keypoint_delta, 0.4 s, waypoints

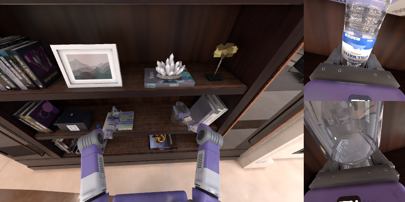R 255 721 720, -25 0 97, -97 0 -25, 85. L -328 756 672, 4 0 100, -100 0 4, 66. Camera 907, 0 67 74, 100 0 0

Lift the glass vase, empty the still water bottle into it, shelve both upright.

R500482500490501498509500503 L500482500506500500494500500
